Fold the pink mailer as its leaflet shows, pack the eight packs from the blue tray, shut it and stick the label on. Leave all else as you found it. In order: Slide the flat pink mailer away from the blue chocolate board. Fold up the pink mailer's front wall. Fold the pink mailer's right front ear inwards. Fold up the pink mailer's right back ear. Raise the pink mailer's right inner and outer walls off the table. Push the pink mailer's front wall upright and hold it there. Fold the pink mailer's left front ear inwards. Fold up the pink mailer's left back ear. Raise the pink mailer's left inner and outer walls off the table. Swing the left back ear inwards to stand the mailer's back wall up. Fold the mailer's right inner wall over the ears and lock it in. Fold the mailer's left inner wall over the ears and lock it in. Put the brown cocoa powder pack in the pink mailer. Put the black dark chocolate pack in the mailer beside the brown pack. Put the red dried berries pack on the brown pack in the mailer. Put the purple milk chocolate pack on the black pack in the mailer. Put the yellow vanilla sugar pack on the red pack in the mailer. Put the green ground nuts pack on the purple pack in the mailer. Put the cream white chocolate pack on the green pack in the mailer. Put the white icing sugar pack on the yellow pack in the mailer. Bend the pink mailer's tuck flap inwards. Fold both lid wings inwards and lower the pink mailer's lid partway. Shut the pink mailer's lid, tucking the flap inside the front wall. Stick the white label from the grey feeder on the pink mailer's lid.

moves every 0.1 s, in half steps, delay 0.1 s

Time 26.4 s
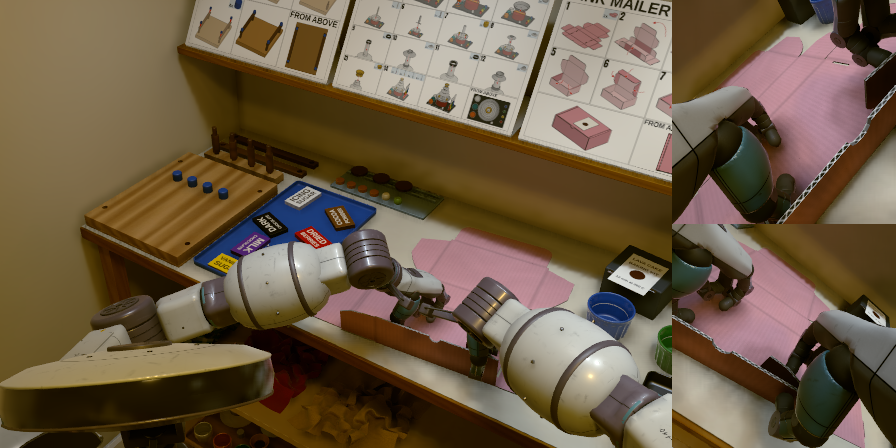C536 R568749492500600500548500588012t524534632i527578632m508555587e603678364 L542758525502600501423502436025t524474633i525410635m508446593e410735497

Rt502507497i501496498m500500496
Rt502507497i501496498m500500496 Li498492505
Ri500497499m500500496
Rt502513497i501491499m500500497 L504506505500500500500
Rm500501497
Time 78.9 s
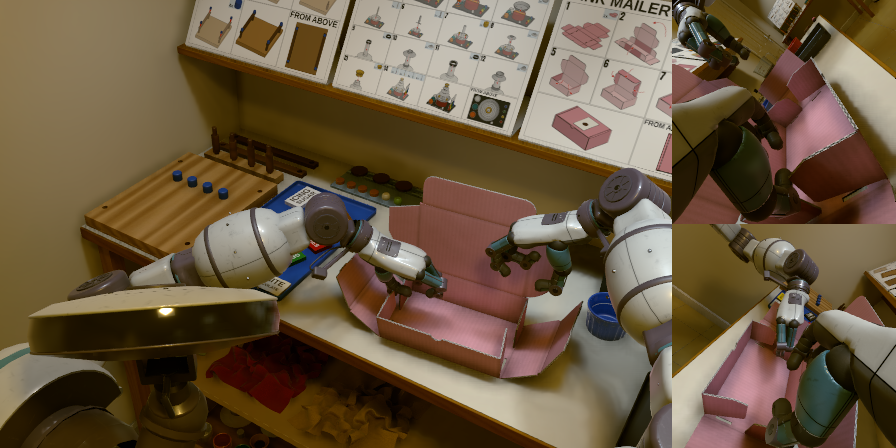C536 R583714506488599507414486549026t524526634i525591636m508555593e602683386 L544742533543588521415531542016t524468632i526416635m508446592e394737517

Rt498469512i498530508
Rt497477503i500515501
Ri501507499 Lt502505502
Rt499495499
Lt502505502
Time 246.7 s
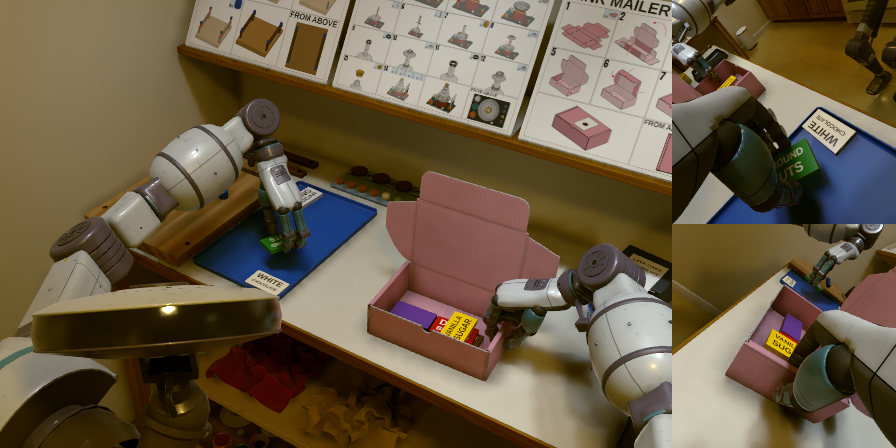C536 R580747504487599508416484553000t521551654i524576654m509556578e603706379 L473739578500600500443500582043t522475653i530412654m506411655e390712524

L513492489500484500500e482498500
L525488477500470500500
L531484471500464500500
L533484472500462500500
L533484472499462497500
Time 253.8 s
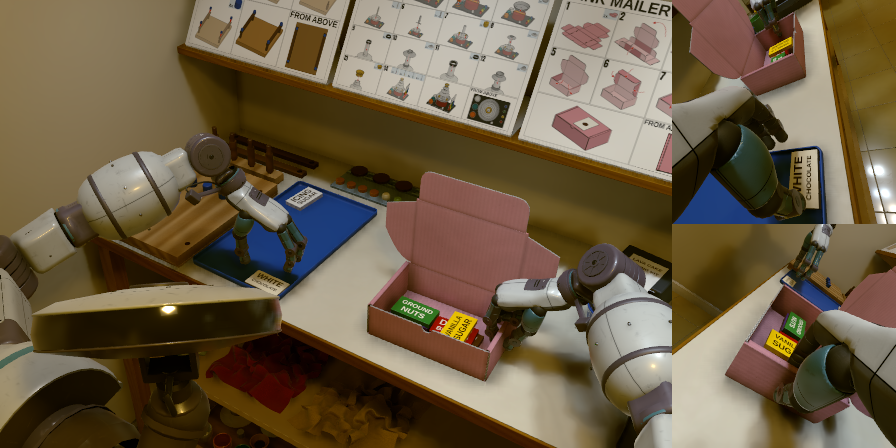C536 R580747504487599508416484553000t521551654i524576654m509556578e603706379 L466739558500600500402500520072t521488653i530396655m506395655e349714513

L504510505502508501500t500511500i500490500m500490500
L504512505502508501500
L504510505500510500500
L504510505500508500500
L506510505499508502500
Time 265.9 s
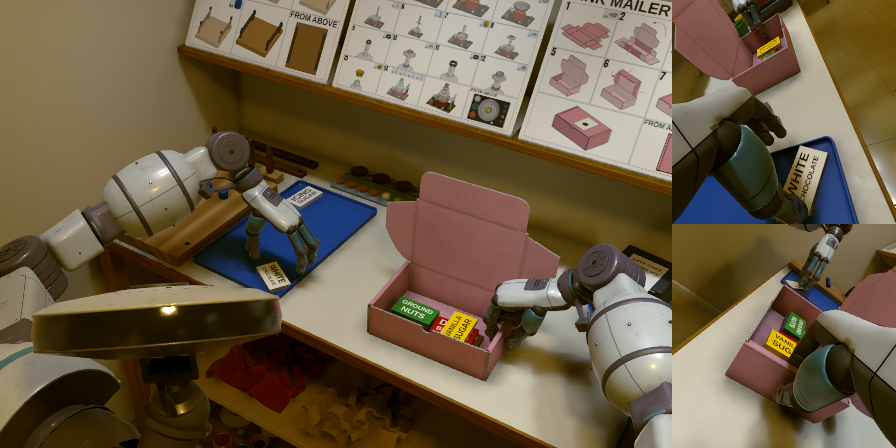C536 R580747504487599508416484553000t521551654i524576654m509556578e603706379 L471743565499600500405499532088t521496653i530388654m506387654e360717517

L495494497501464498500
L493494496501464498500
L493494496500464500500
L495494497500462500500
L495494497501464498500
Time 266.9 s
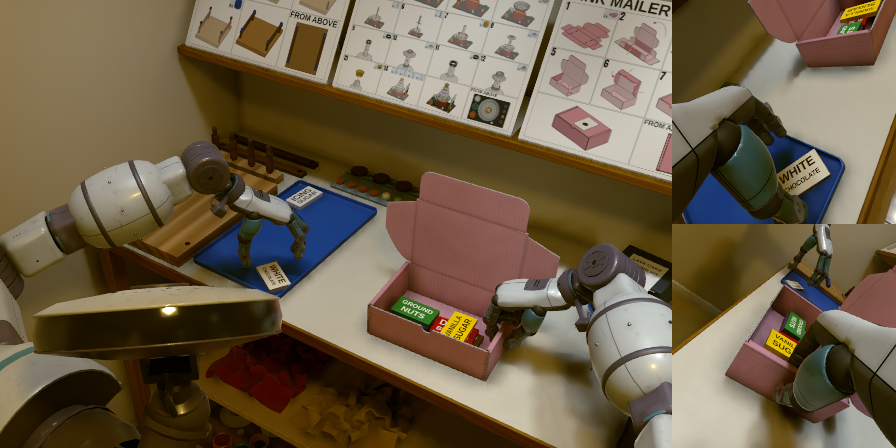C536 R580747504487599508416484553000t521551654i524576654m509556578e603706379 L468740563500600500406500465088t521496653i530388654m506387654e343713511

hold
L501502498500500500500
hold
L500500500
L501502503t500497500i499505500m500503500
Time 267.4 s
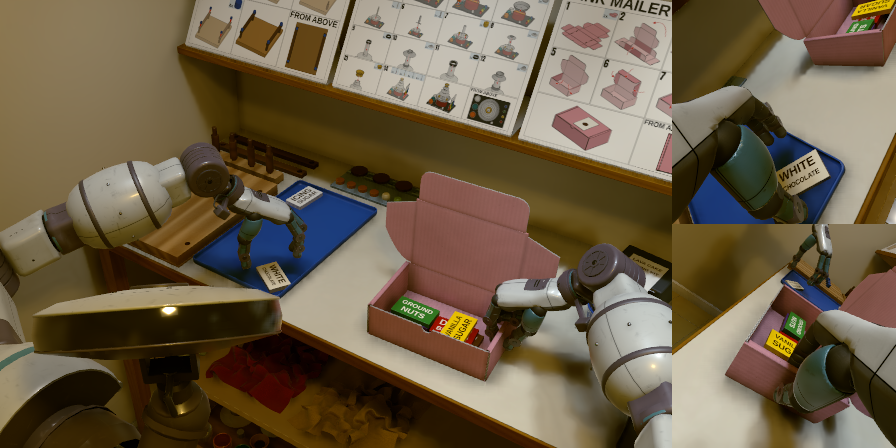C536 R580747504487599508416484553000t521551654i524576654m509556578e603706379 L468740563500600500408500461088t521496653i530388654m506387654e342711510

L501508503t500494500i499509500m500506500
L501514503t500491500i500511500m500509500
L500518504t500489500i500506500m500510500
L500518504t500496500i500505500m500505500
L500516504500502500500t500497500m500505500
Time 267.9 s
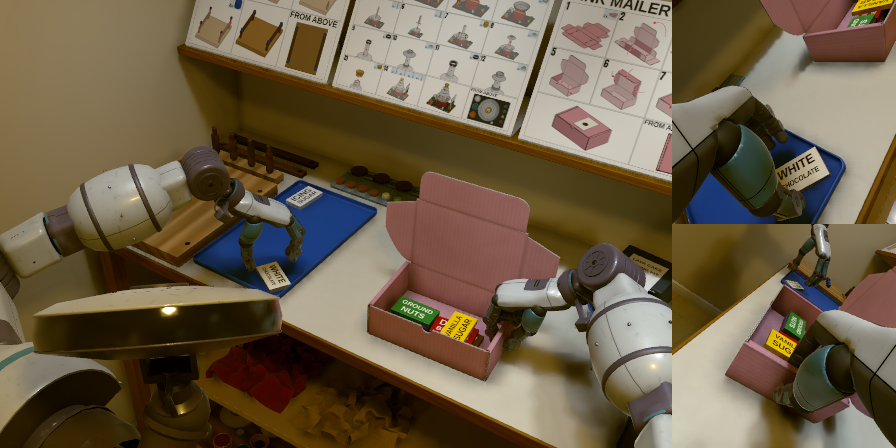C536 R580747504487599508416484553000t521551654i524576654m509556578e603706379 L468742564500600500408500461070t521487653i530398654m506396654e342712510

L500516504t500501500i500501500m500501500
L498520504t501494500i500504500m500502500
L499528502t500499500i500501501
L499532502t500497500i500502500m500502500
L500530500t500501500i500499500m500501500
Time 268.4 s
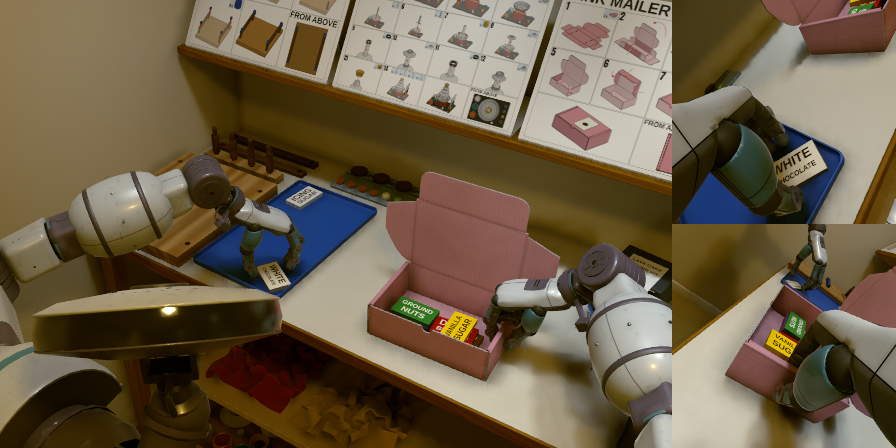C536 R580747504487599508416484553000t521551654i524576654m509556578e603706379 L468749564500600500408500461061t521483653i530402655m506401654e342714509

L500516500
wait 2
Lt500499500i500501500m500501500
Lt500495500i500504500m500505500
Li500505500
Lt500495500i500505500m500505500
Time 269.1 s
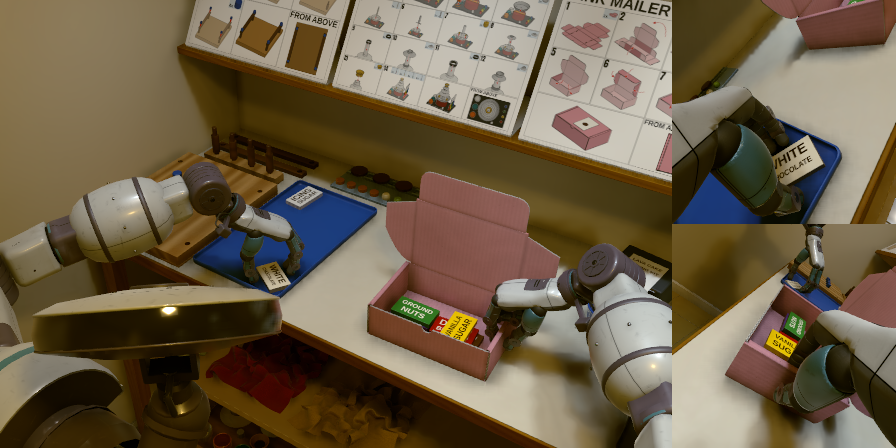C536 R580747504487599508416484553000t521551654i524576654m509556578e603706379 L468752564500600500408500461058t521482653i530403654m506403654e341715509

Lt500496500i500505500m500505500
Lt500496500i500504500m500505500
Lt500496500i500504500m500505500
Lt500501500i500504500m500505500
Lt500498500i500501500m500501500
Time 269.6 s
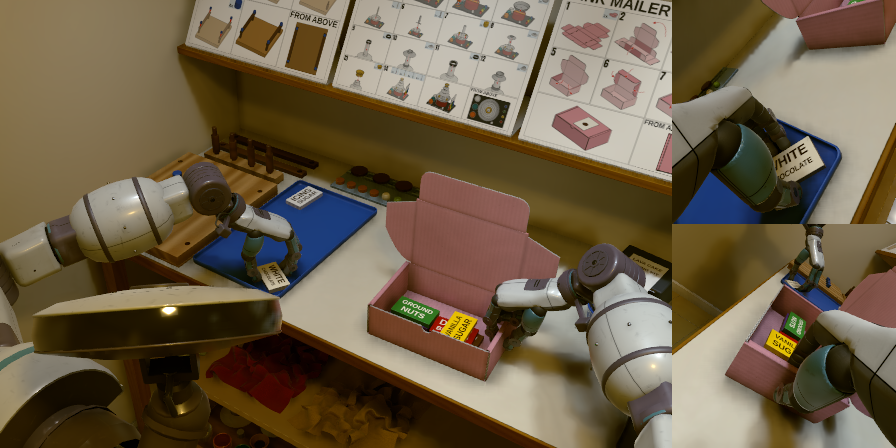C536 R580747504487599508416484553000t521551654i524576654m509556578e603706379 L468752564500600500408500461045t522476653i530410654m506411655e341715509

Lt500493499i500502500
Lt500488498i500504499m500501499
Li500505499m500503499
Lt501488498i500507498m500505498
L500490500i500507499
L500476500m500505499
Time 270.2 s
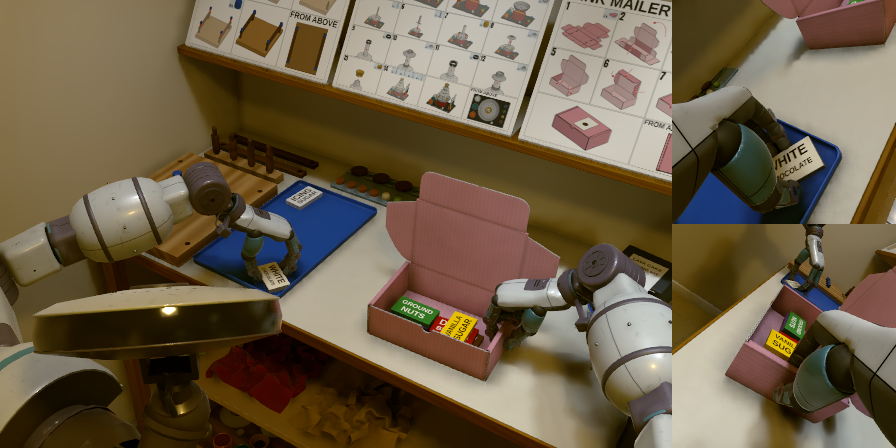C536 R580747504487599508416484553000t521551654i524576654m509556578e603706379 L468751564500600500408500461043t521474653i530411654m506411654e341715509

L502450501
L502430501
L500444500
L500478500
hold
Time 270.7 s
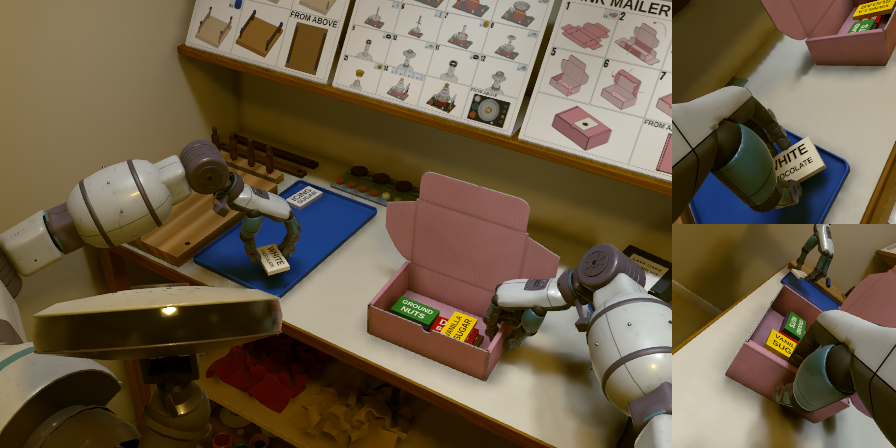C536 R580747504487599508416484553000t521551654i524576654m509556578e603706379 L468739564500600500408500461043t522475653i530411655m506412655e343712510

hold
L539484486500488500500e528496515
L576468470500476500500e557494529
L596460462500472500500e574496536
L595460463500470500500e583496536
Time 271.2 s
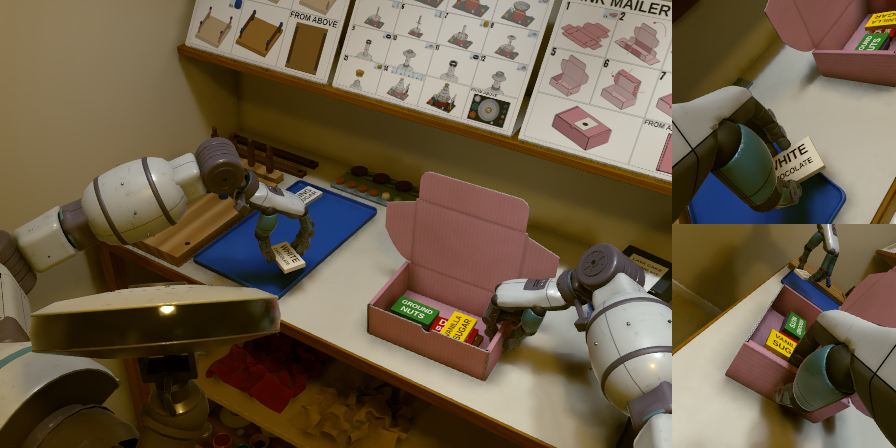C536 R580747504487599508416484553000t521551654i524576654m509556578e603706379 L478735560500600500413500451043t522475653i530411655m506412655e349711513

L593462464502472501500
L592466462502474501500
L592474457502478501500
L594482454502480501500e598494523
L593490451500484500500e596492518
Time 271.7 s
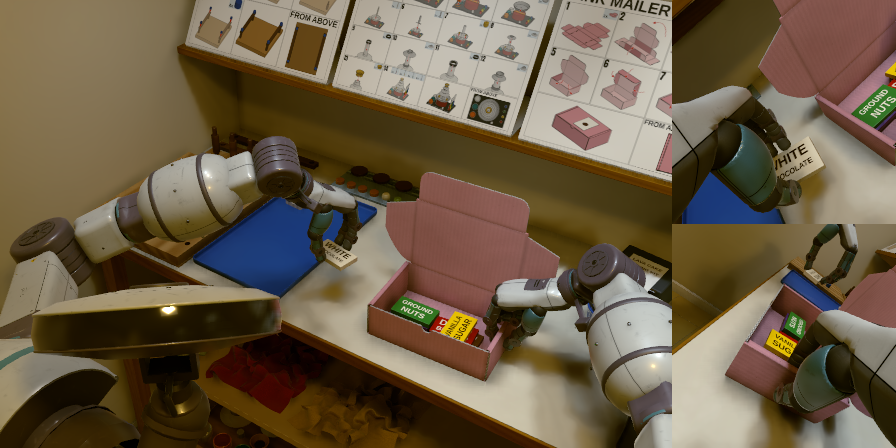C536 R580747504487599508416485553000t521551654i524576654m509556578e603706379 L503726550500600500427500432043t522475653i530411655m506412655e373711522

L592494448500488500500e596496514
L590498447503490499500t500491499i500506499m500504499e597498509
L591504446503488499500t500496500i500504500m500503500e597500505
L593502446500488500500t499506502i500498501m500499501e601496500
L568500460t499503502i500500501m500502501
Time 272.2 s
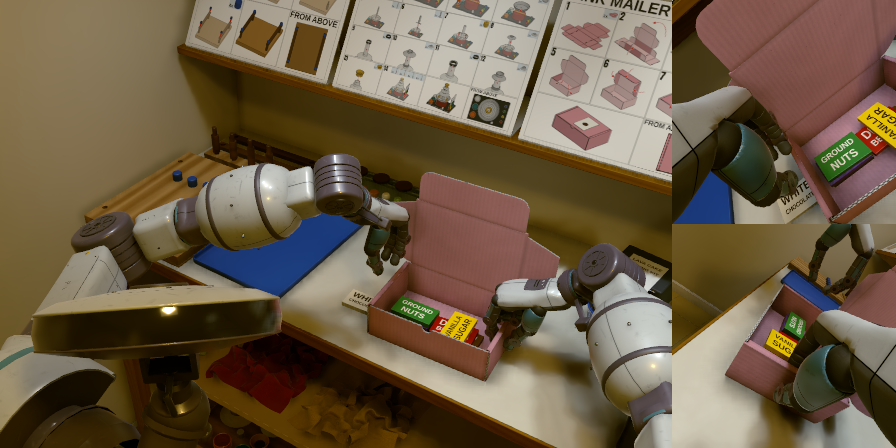C536 R580747504487599508416485553000t521551654i524576654m509556578e603706379 L528725536500600500436500423024t522462652i530420654m506417654e399710525

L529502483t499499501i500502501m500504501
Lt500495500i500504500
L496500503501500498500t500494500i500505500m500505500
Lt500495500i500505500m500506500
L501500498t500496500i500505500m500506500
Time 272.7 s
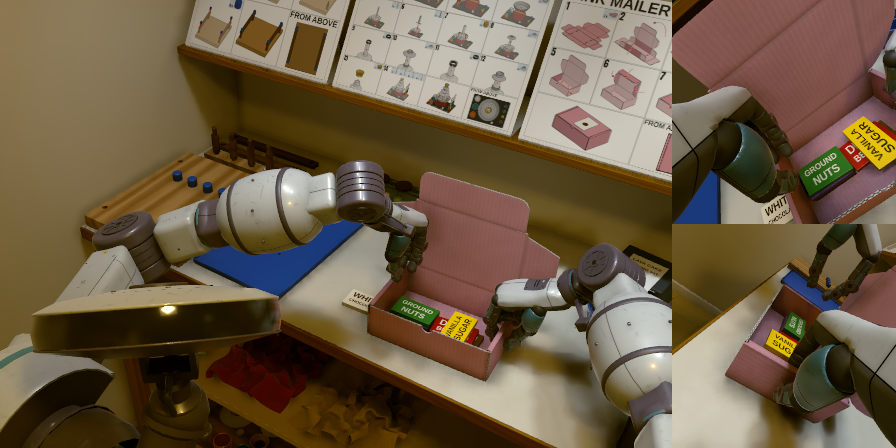C536 R580747504487599508416485553000t521551654i524576654m509556578e603706379 L534725532500600500438500422020t522462653i530422655m506421655e409709525

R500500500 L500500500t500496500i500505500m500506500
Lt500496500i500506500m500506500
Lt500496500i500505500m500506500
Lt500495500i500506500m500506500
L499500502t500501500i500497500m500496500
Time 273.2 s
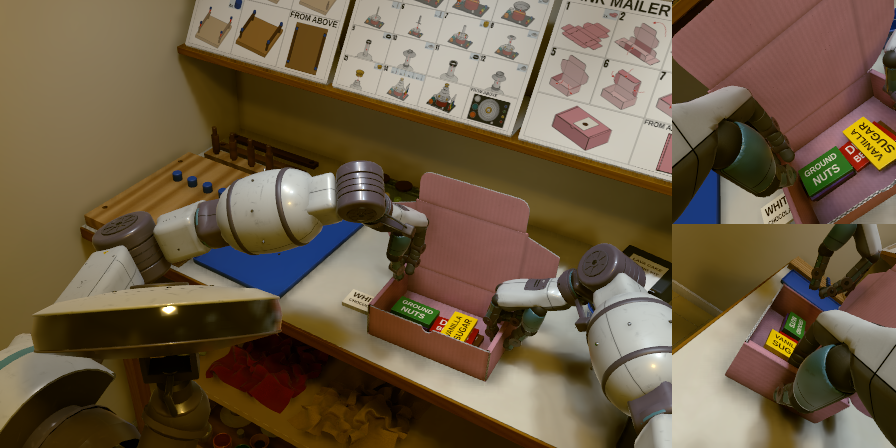C536 R580747504487599508416485553000t521551654i524576654m509556578e603706379 L534725532500600500438500422003t522455653i530431655m506432655e408709525

L490500506500498500500t500506500i500492500m500491500
L481500511500496500500t500510500i500487500m500488499
L476500512500496500500t500511500i500488500m500488500
L475500514500496500500t500512500i500489500m500488500
L477500513500494500500t500512500i500490500m500489500
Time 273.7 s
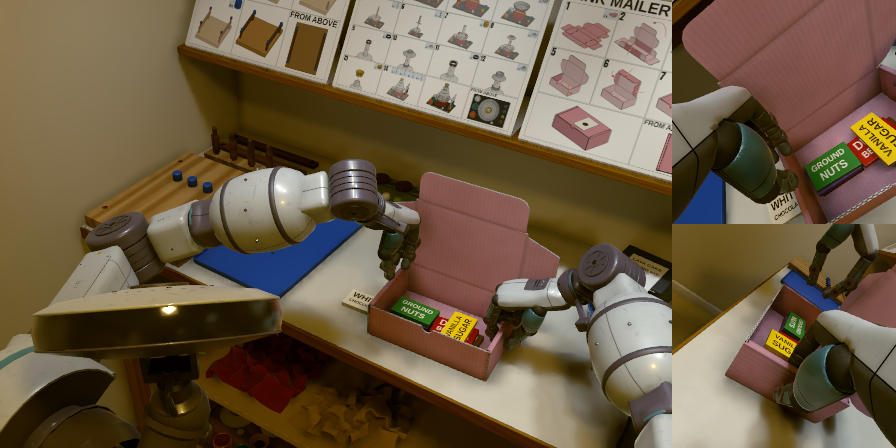C536 R580747504487599508416485553000t521551654i524576654m509556578e603706379 L530725535500600500440500420026t522464653i530418655m506419655e405710525

L477502513502494501500t500512500i500490500m500489500
L477502513502496501500t500511500i500489500m500489500
L475500514501496498500t500510500i500490500m500490500
L476500512501496498500
L477500513500496500500
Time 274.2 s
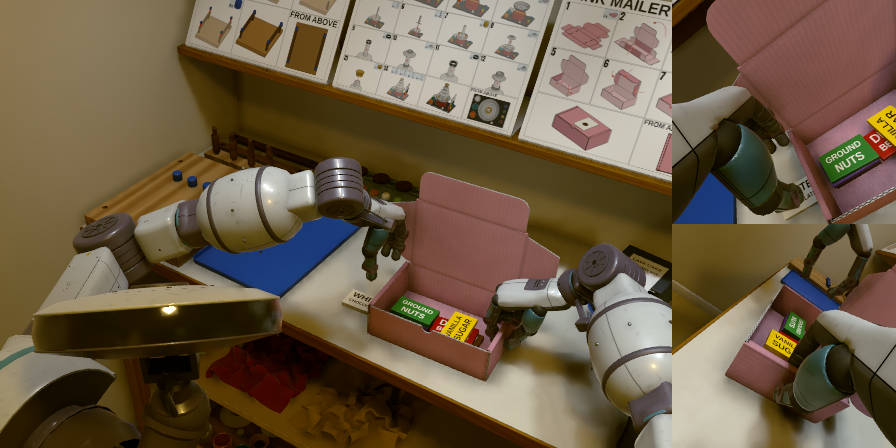C536 R580747504487599508416484553000t521551654i524576654m509556578e603706379 L523725538501600501443502418059t522482653i530402655m506402655e400710525

L480500512500496500500e479492501
L480502512502496501500
L482508509502496501500
L487514507
L493518505500498500500
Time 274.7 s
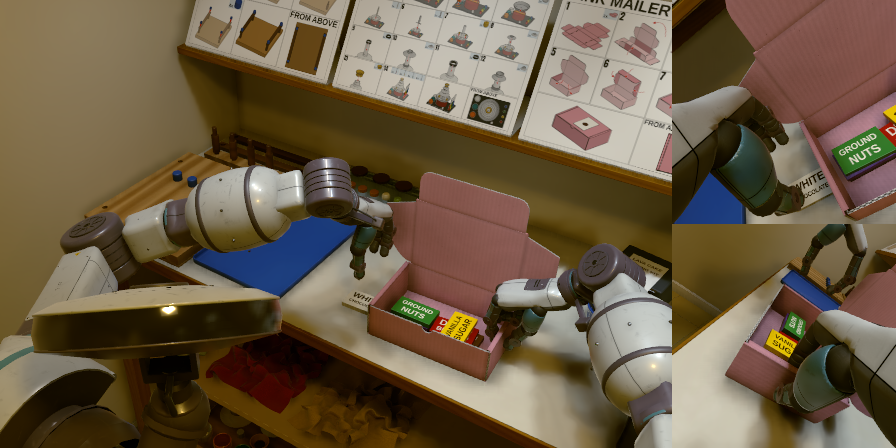C536 R580747504487599508416484553000t521551654i524576654m509556578e603706379 L518726541501600502446502416063t522483653i530400655m506400655e394710525

L496522503
L498526499
L500526500
L500526500
L500524500
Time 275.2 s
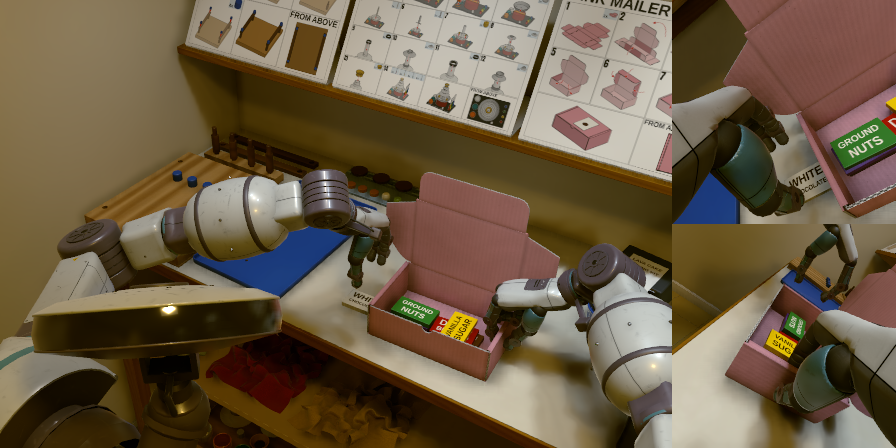C536 R580747504487599508416485553000t521551654i524576654m509556578e603706379 L517733542501600502447502415063t522484653i530400655m506400655e392713525

L500516500
hold
hold
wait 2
L500522500
L500546500
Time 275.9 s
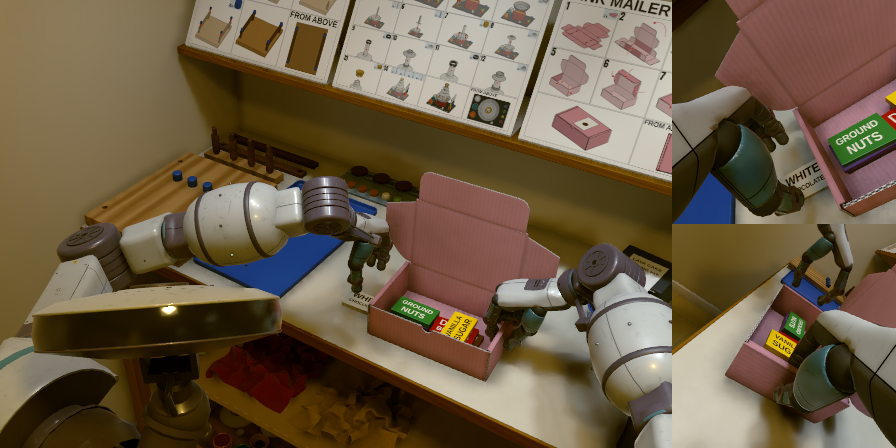C536 R580747504487599508416485553000t521551654i524576654m509556578e603706379 L517735542501600502447502415063t522484653i530400655m506400655e392715524

L500558500e489522495
L500554500e489518495
L500544500
L500534500
L500532500
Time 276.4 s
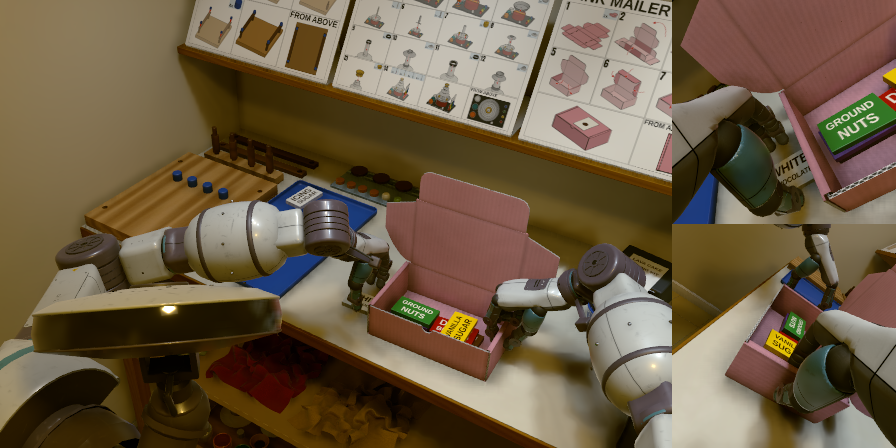C536 R580747504487599508416485553000t521551654i524576654m509556578e603706379 L518748542501600502447502415063t522484653i530400655m506400655e390720523

L500528500
L500518500
hold
hold
Lt500496500i500502500m500502500
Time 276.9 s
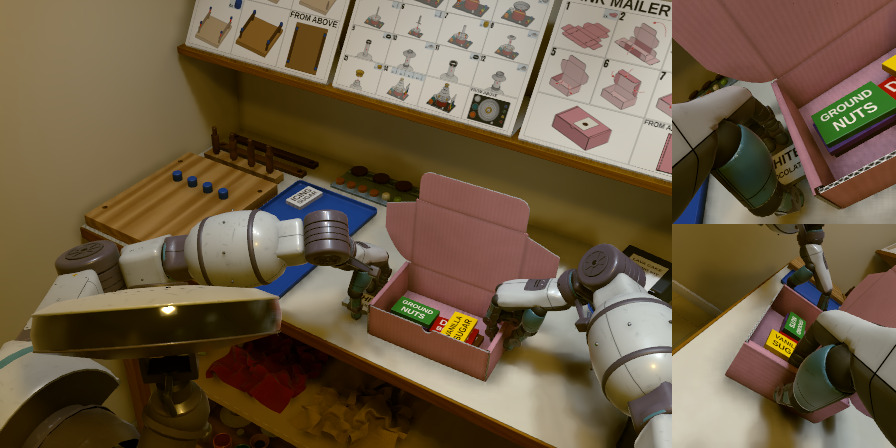C536 R580747504487599508416485553000t521551654i524576654m509556578e603706379 L518753542501600502447502415063t521483653i530400655m506400655e389723522

Lt500493500i500505500m500505500
Li500505500m500505500
Lt500494500i500505500m500505500
Li500506500m500505500
Lt500495500i500506500m500505500
Li500506500m500505500
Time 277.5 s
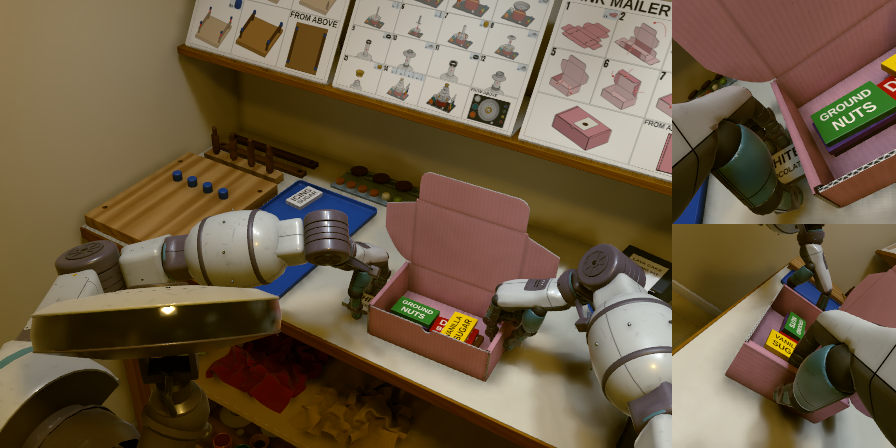C536 R580747504487599508416485553000t521551654i524576654m509556578e603706379 L517753541501600501447501415053t521481653i530408655m506407654e389723522

Lt500494500i500506500m500505500
Li500506500m500505500
Lt500494500i500506500m500505500
Lt500497500i500502500m500501500
Lt501493499i500503499
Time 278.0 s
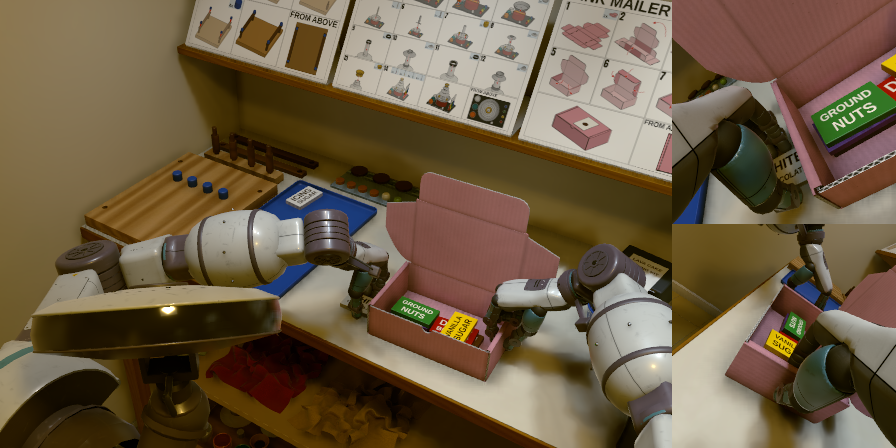C536 R580747504487599508416485553000t521551654i524576654m509556578e603706379 L518753542501600501447501415045t521480653i530416655m506414655e389723522

Lt501489498i500505498m500501499
Lt501487498i500507498m500502499
hold
Lm500503499
L499506502
L499500502t501487499
L499494502
L500488500
L500480500
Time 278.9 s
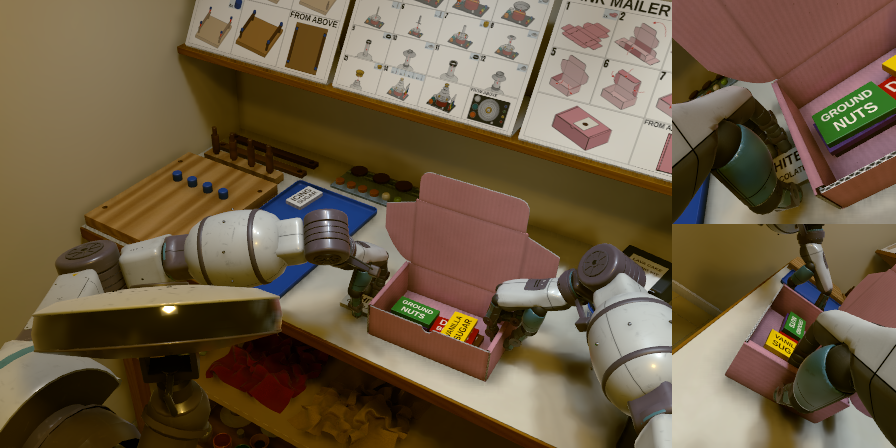C536 R580747504487599508416485553000t521551654i524576654m509556578e603706379 L517752542501600502447502415043t521479654i530416655m506414654e389723522

L500470500
L500462500e504478506
L500458500e505474507
L500460500
L502474501
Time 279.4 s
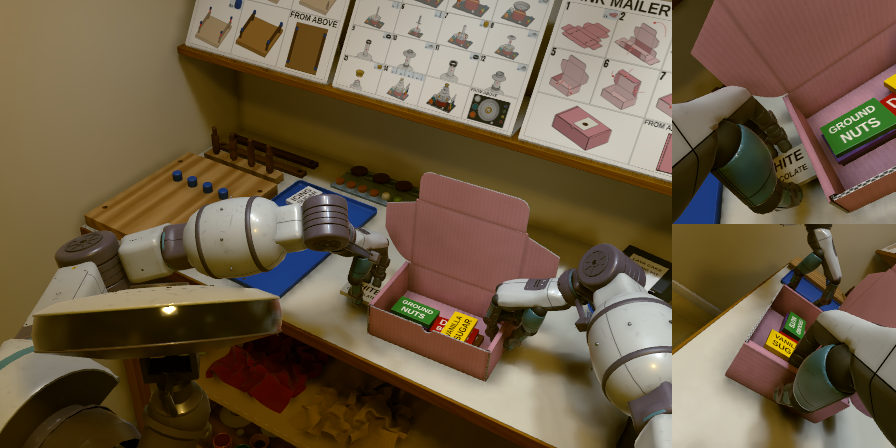C536 R580747504487599508416484553000t521551654i524576654m509556578e603706379 L517743542501600502447502415043t521479654i530416655m506414654e390719523

hold
hold
hold
L494490504
L488478505
L491458504
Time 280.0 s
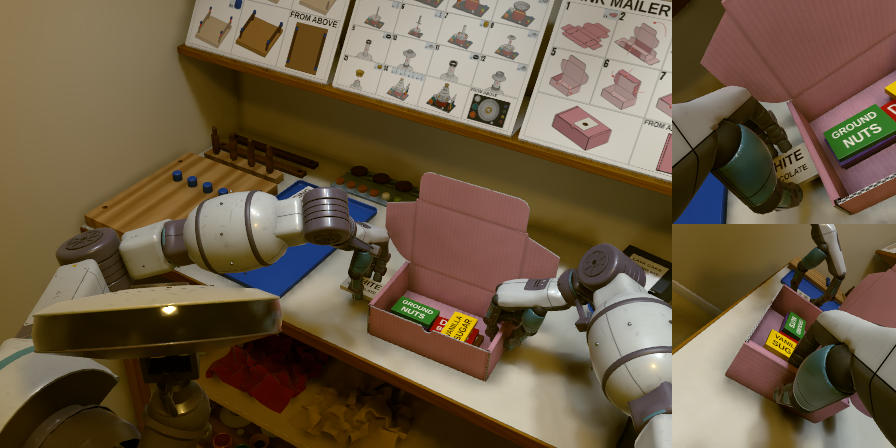C536 R580747504487599508416484553000t521551654i524576654m509556578e603706379 L517741542501600502447502415043t521479654i530416655m506414654e390717524

L496444503
Rt501508497i501493498 L500434500e510466507
L503436499e514462507
L513448493
L529466483
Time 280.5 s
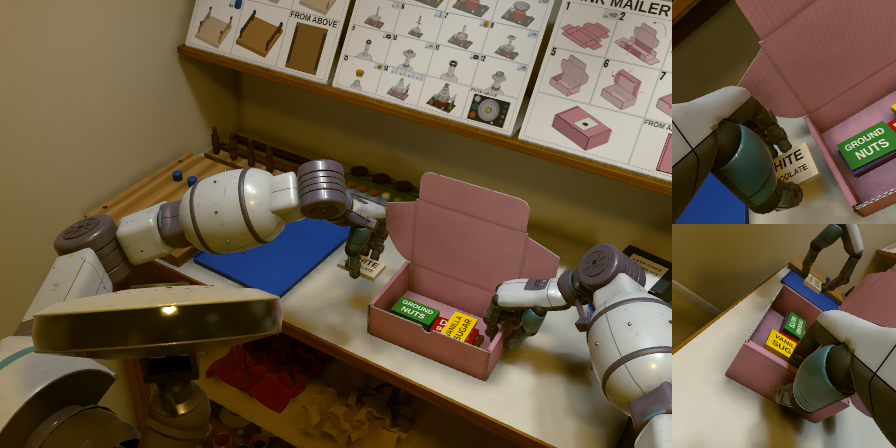C536 R580747504487599508416485553000t521551653i524576654m509556578e603706379 L516726543501600502447502415043t521479654i530416655m506414654e391710525

L544486475
L553498471
L557504468
L555504467e557496498
L555504467e555494497
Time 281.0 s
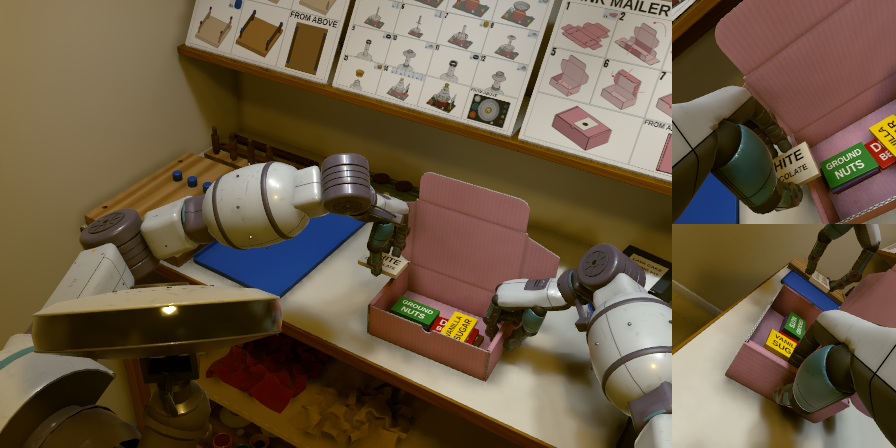C536 R580747504487599508416485553000t521551653i524576654m509556578e603706379 L527722536501600502447502415043t521479654i530416655m506414654e405708525

L554504469e552498495
L547512475e546504494
L535524480e532510494
L519540489e513518496
L506546496
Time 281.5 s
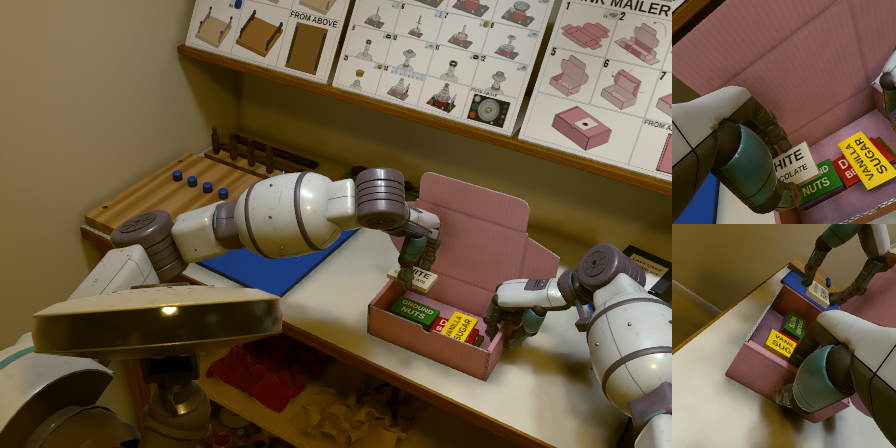C536 R580747504487599508416484553000t521551653i524576654m509556578e603706379 L540725529501600502447502415043t521479654i530416655m506414654e417708524

L500532500
hold
hold
hold
L499524502
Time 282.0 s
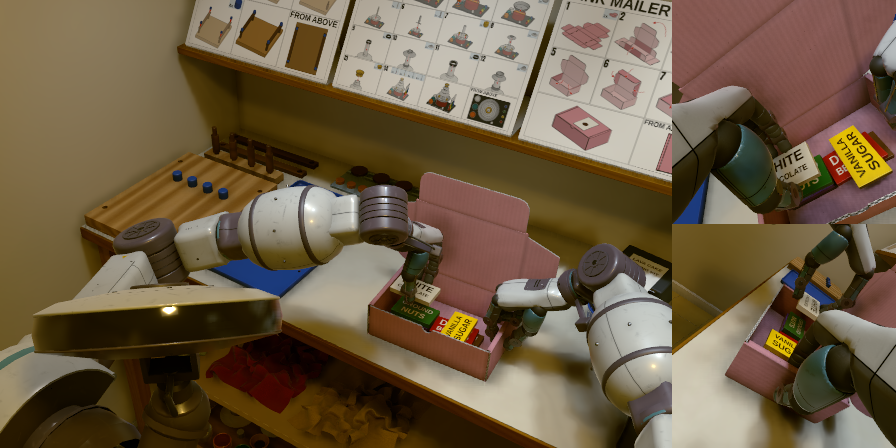C536 R580747504487599508416484553000t521551653i524576654m509556578e603706379 L541731528501600502447502415043t521479654i530416655m506414654e417712524

L499544502
L500548500
L501536498
L500528500
L500520500
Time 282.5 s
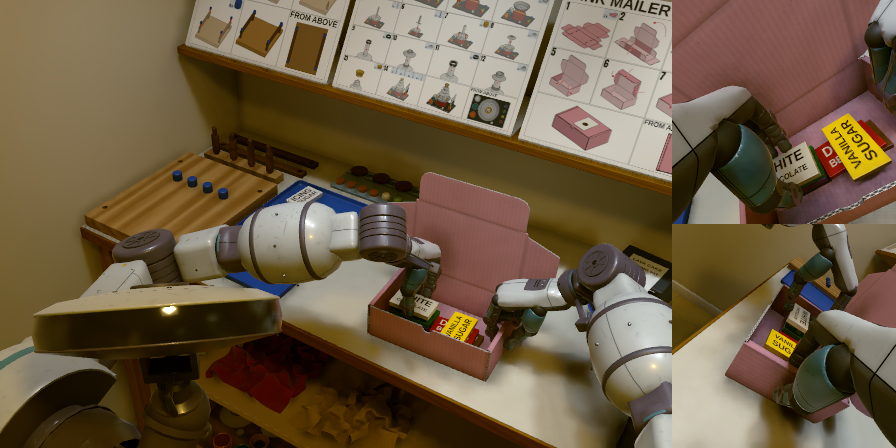C536 R580747504487599508416484553000t521551653i524576654m509556578e603706379 L541740528501600502447502415043t521479654i530416655m506414654e416717523

L498512499t500488498i500508498
hold
L500500500
hold
Lt500491499i500505499m500502500
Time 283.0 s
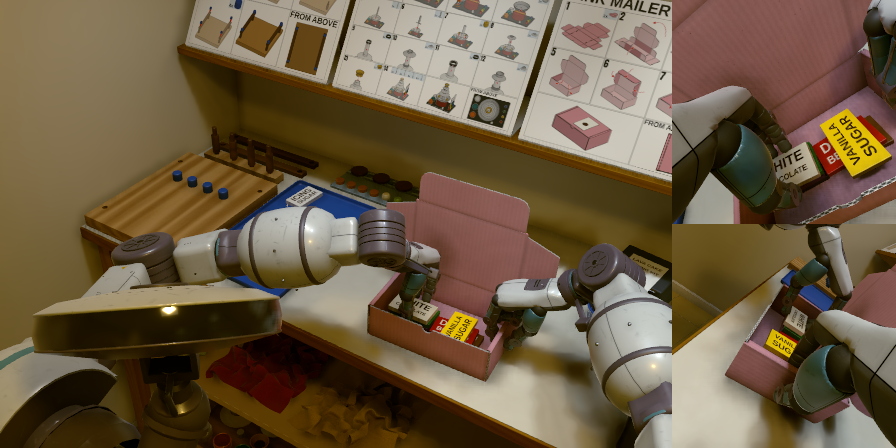C536 R580747504487599508416484553000t521551653i524576654m509556578e603706379 L541743528501600502447502415043t521479653i530416655m506414654e415719523

Lt500497500i500502500m500501500
L500494500t500501500i500499500m500500499e499490502
L500474500m500499500e503480504
L499452502t500501500i500499500m500499500e504474505
L494432504i500499500m500499500e504466506
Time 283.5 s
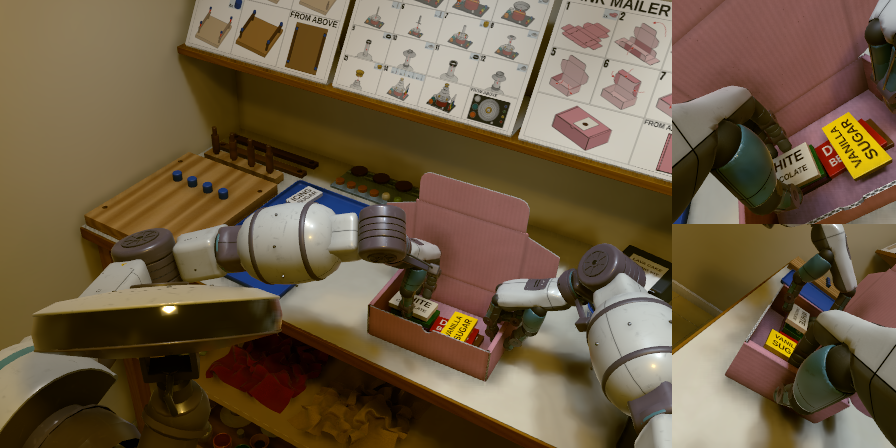C536 R580747504487599508416485553000t521551653i524576654m509556578e603706379 L541741528501600502447502415046t521481654i530414655m506413654e415717523

L481422511t500502500i500495500m500495500e494460508
L453442525497502501500t501503500i500491500m500492500e459472510
L423472544497504501500t501501500e426488509
L406492555t501499500e405500505
L404498556499504502500t500497500e401500501
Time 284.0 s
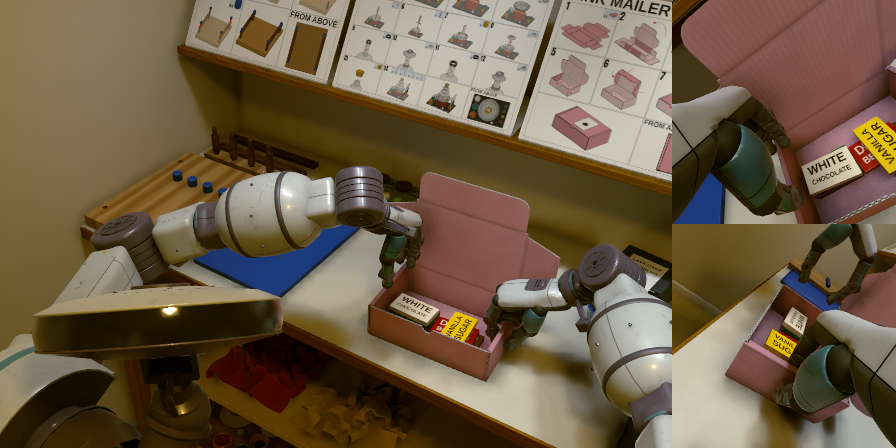C536 R580747504487599508416484553000t521551653i524576654m509556578e603706379 L532726534501600501446502416056t521483654i530406655m506406654e408710525

L406498555e403500497
L407498558497502501500e404498494
L415500564498504499500e411498490
L425504572500504500500e425498488
L439510583e445500490
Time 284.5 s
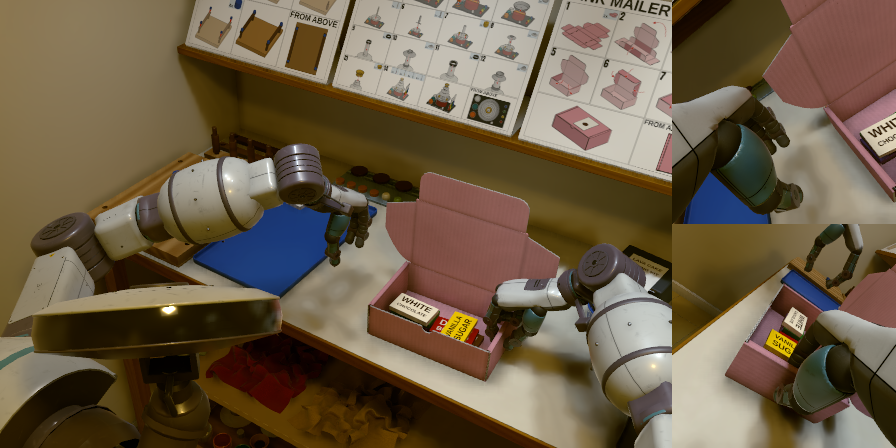C536 R580747504487599508416485553000t521551653i524576654m509556578e603706379 L505726551501600501442501418055t521480654i530405655m506405654e382709524

L451512592500502500500e455502491
L459514598501504498500e468502493
L463516602504504497500e480504494
L465518603504502497500e482502495
L465518603504502497500
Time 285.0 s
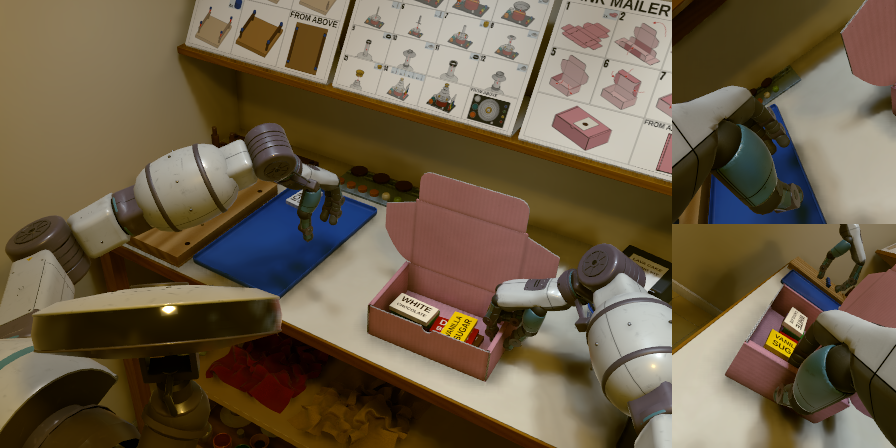C536 R580747504487599508416485553000t521551653i524576654m509556578e603706379 L492729577501600501440502420054t521480654i530405655m506405654e371710522

L465518603504502497500
L466518602504502497500
L466518602505504498500
L468516603
L471518600504502497500
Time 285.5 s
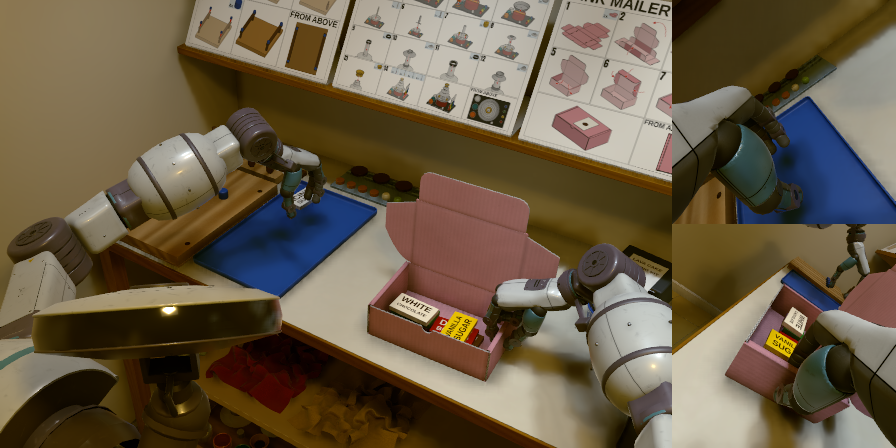C536 R580747504487599508416485553000t521551653i524576654m509556578e603706379 L483734605503600503437504422054t521480654i530405655m506405654e372711522

L478520596504502497500e532494507
L489520591
L501520586504500500500
L513522579
L518522570
